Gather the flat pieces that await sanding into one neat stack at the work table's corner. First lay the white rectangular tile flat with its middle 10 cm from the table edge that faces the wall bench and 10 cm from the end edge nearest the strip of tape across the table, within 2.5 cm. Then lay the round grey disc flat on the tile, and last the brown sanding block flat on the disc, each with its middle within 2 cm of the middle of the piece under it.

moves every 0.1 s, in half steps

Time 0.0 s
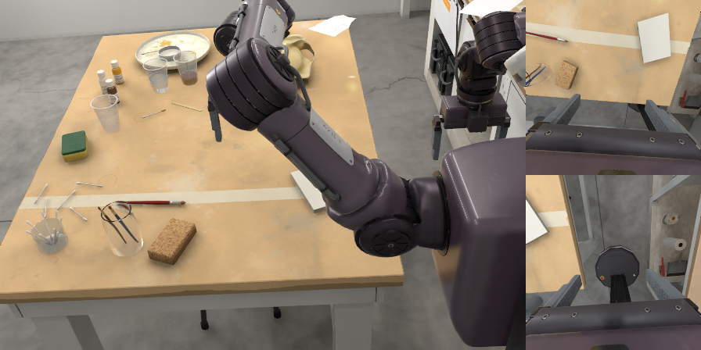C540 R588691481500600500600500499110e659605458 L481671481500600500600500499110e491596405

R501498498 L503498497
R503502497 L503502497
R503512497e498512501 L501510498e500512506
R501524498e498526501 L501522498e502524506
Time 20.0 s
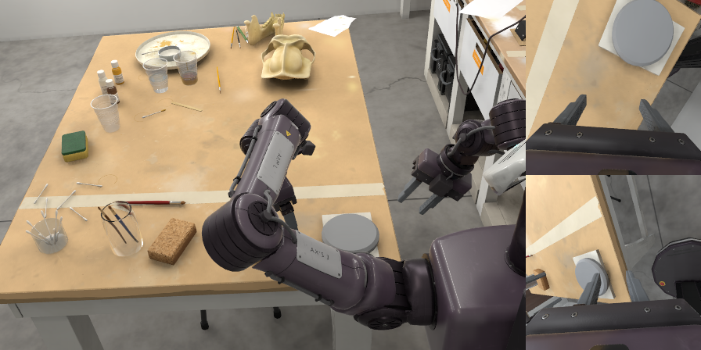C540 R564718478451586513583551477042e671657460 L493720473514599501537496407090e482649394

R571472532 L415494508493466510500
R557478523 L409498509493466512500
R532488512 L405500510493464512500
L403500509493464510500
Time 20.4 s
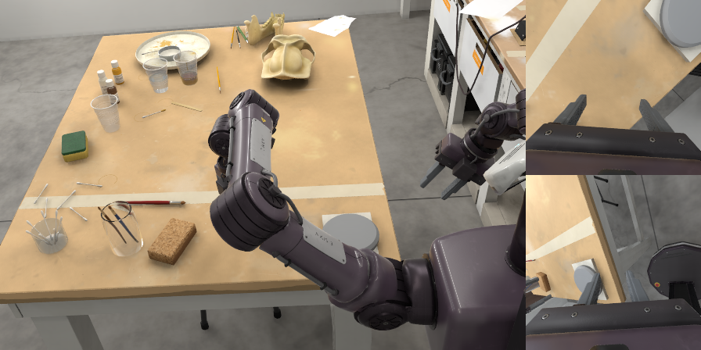C540 R574714482451586513583550477042e682659456 L472719475506600498561495421090e485646401

L405500508493466510500e520480557
L407500510491466513500e528478563
L415498510493464512500e517492566
L419502508493466512500
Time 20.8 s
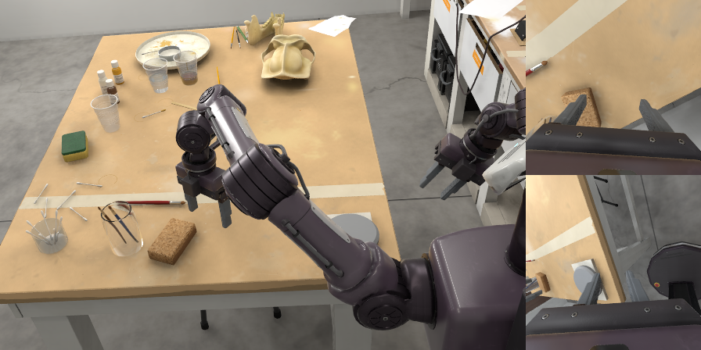C540 R574714482452587513583550477042e682659456 L452720478500600493580496441090e489643414

L421506506494470510500
L423510505494472510500
L433518505494476508500
L449520504496480507500
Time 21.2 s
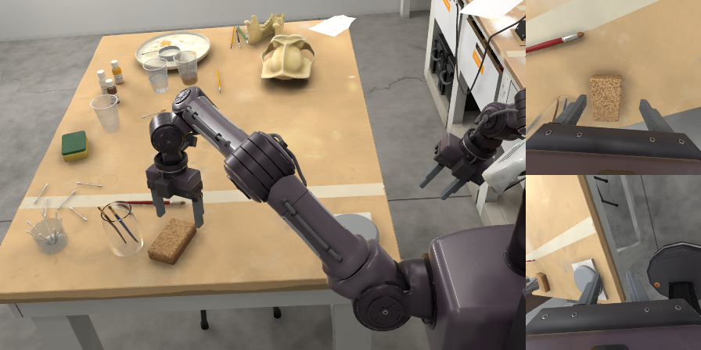C540 R574714482452587513583550477042e682659456 L435723480496599487591499458090e488647428

L473512501
L493502498501496502500
hold
hold
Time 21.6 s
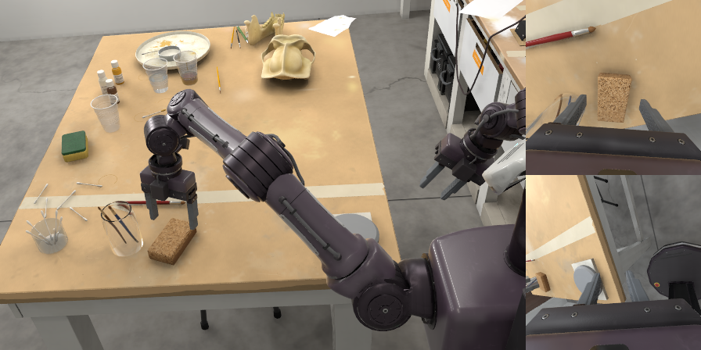C540 R574714482452586513583550477042e682659456 L433724480495599487592500462090e487649431

hold
hold
L504522499
L504544499
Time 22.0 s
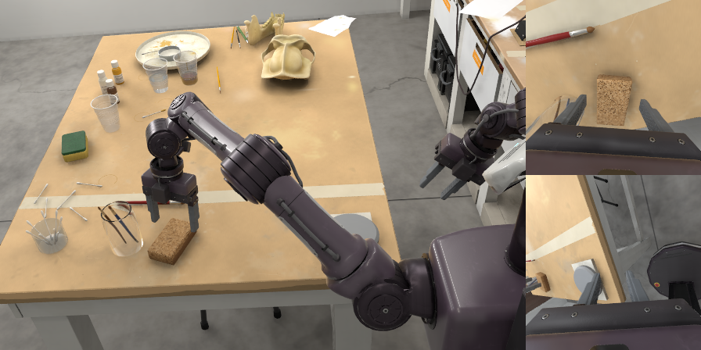C540 R574714482452586513583550477042e682659456 L433728480495599487592500461090e486650430

L502550499
L501544498
L503524497
L504504499
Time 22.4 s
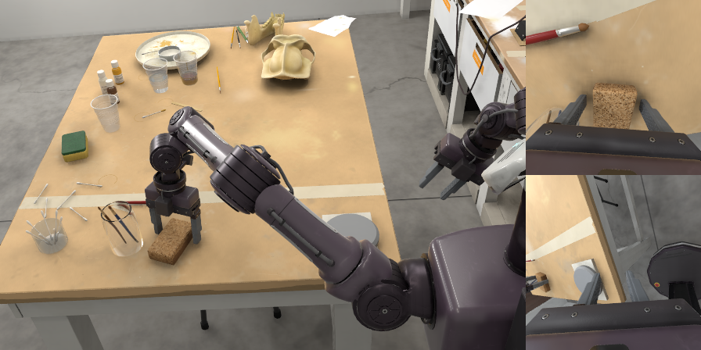C540 R574714482452587513583550477042e682659456 L433736480495599487592500461090e482653428

hold
L501498498500498500460
hold
hold
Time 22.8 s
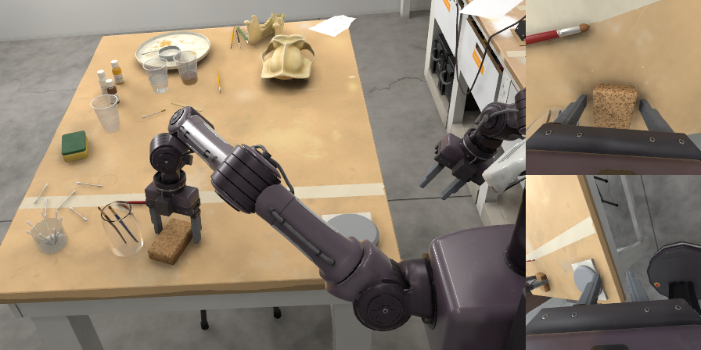C540 R574714482452587513583550477042e682659456 L433736481495599487593500462082e482653428

hold
L503496497
hold
L503494497
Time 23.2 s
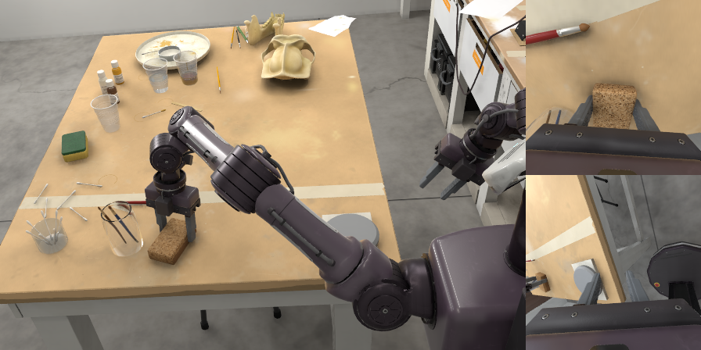C540 R574714482452587513583550477042e682659456 L433735480495599487593500462061e482653428

L501474498
L501450498
L504444499
L504452499
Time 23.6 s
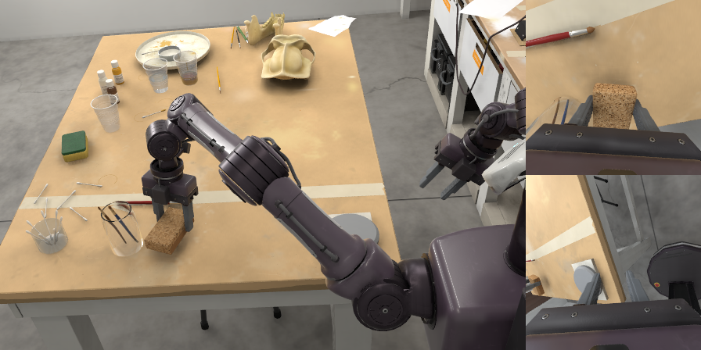C540 R574714482452587513583550477042e682659456 L433726481495599487593500462061e486650430

L503472497
hold
hold
L501498498
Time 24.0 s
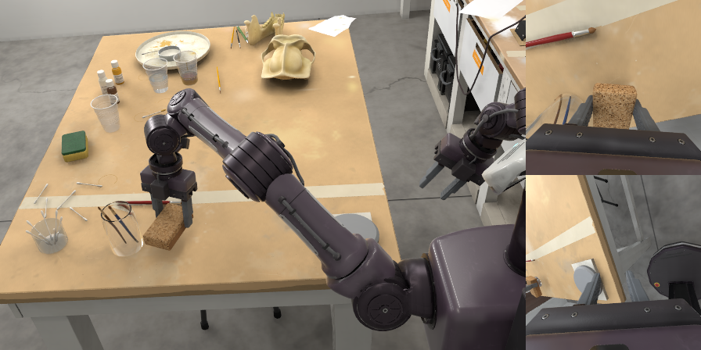C540 R574714482452587513583550477042e682659456 L433724480495599487593500462061e487649431

L508498498
L543498496501496502500
L580496496500492500500e505478459
L600494494500490500500e515472458
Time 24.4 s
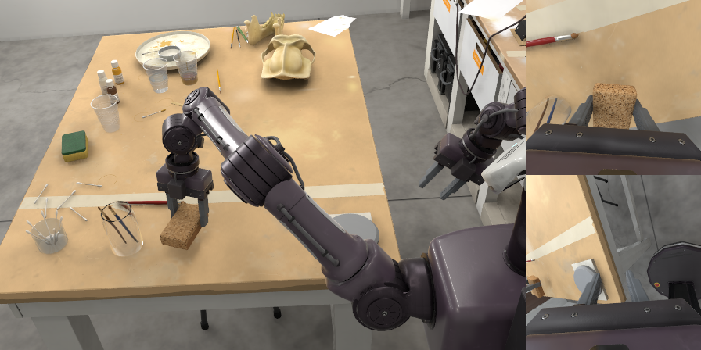C540 R574714482452587513583550477042e682659456 L445724480495599487594500466061e488646425

L607496495500488500500e514478463
L607498497499488498500e505488467
L605498495499488498500e501494473
L607498495499488498500e500498477
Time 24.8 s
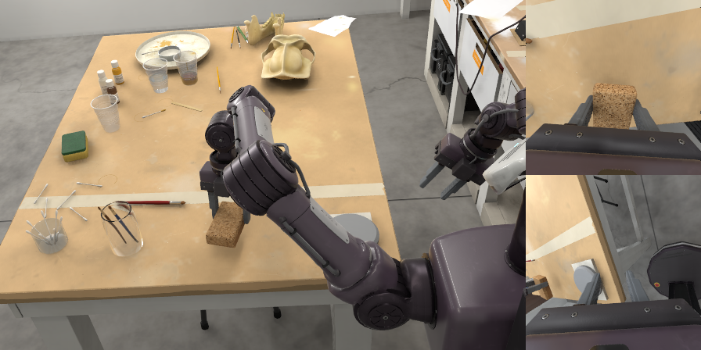C540 R574714482452587513583550477042e682659456 L468724479496599487597501475061e489643416

L609496494499488498500e498500486
L609496496499488498500e498500492
L607498497499488498500e498500499
L607498497499488498500
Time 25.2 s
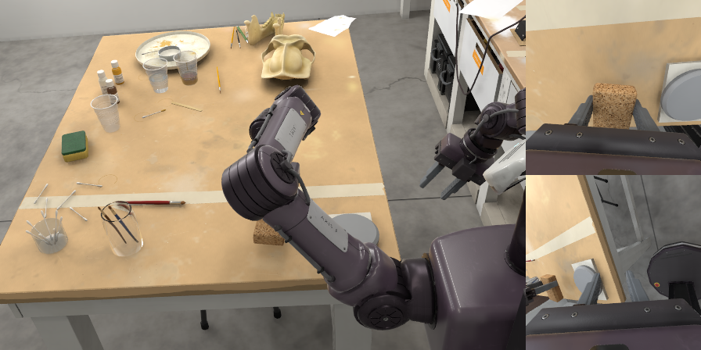C540 R574714482452587513583550477042e681659456 L492723478497599486599501484061e489643413

L609498496499488498500
L609498496499488498500
L607496497501488498500
L607498497501488498500
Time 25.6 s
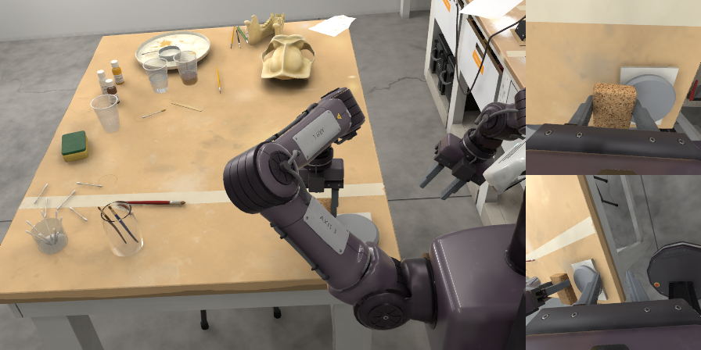C540 R574714482452587513583550477042e681658456 L515723478498599487600501493061e489643415

L601502496499488496500
L578512496499492496500
L549520496499496498500
L522522498e490516524
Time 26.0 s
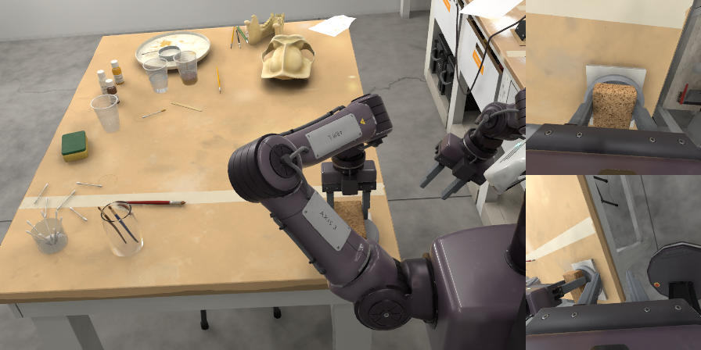C540 R574714482452587513583550477042e681658456 L529727477499599486600501498061e490643421

L508520498e488516518
L502510499
hold
hold
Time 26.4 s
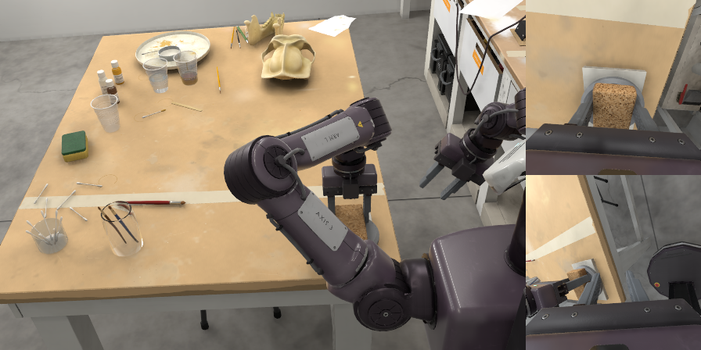C540 R574714482452587513583550477042e681659456 L529729477499599486600500498061e489645423

L501500498500500500521
L501500498
hold
hold
hold
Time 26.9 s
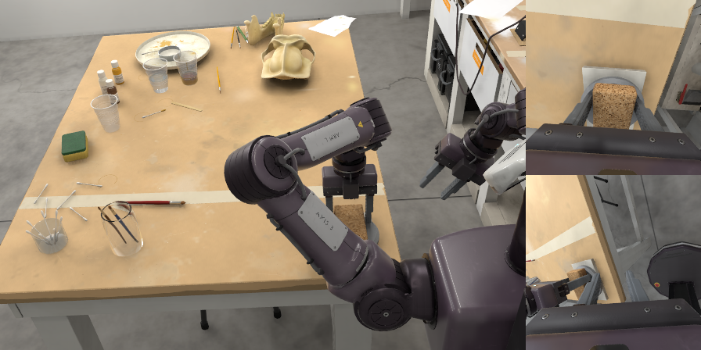C540 R574714482452587513583550477042e681659456 L530729477500599486600500498078e489645423

hold
L501494498500500500528
L501472498
L501450498
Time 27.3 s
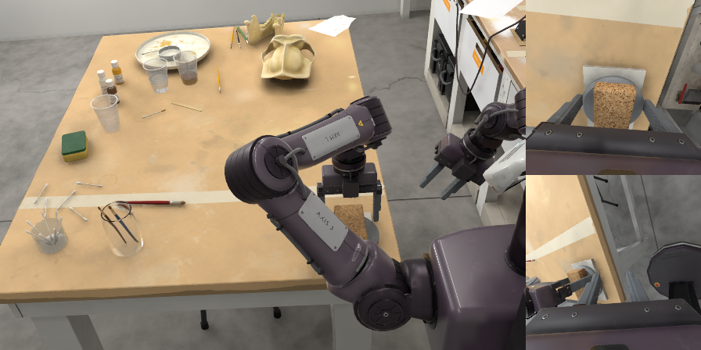C540 R574714482452587513583550477042e681659456 L529726477500599486600500498110e490644422

L503440495
L504438491
L504436470e528472459
L506440446e521476442
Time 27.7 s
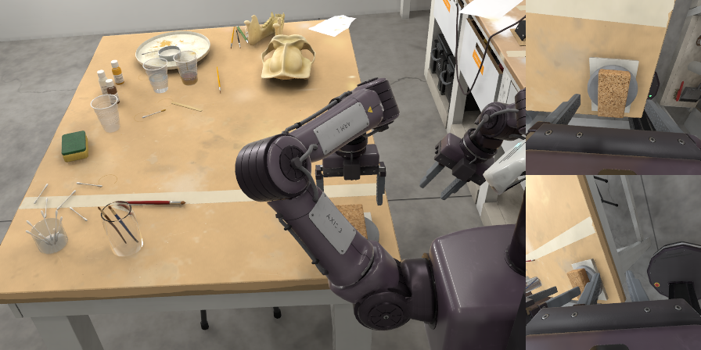C540 R574714483452587513583550477042e681659456 L530713474500599486600500498110e495639415

L507460429e510488435
L507484429e504498434
L505496451e500502456
L503500474e497502482
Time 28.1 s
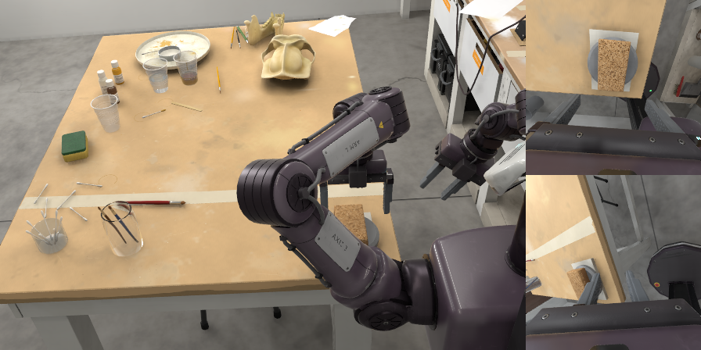C540 R574714482452586513583550477042e681659456 L531707461500599487600500498110e495638401

L501500489
hold
hold
hold
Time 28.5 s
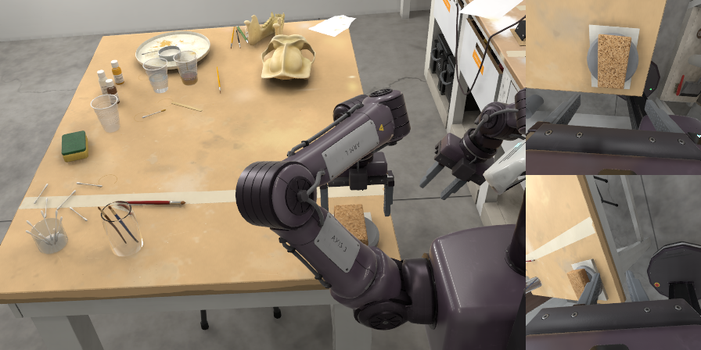C540 R574714482452587513583550477042e681659456 L531707460500599486600500498110e495638400

hold
hold
hold
hold
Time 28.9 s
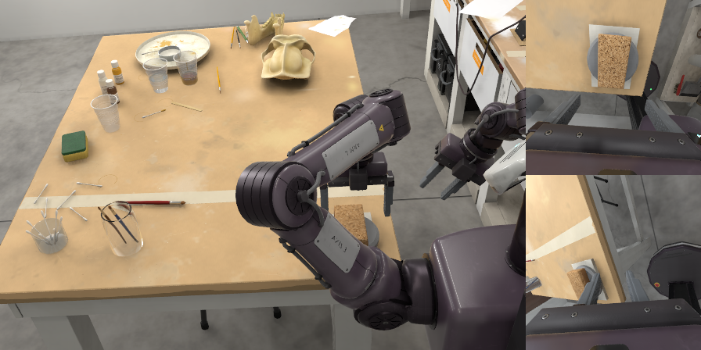C540 R574714482452587513583550477042e681659456 L531707460500599486600500498110e495638400

hold
hold
hold
hold
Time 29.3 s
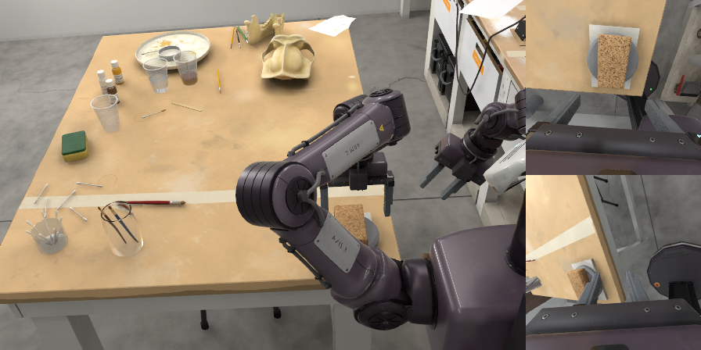C540 R574714482452587513583550477042e681659456 L531707460500599486600500498110e495638400

done
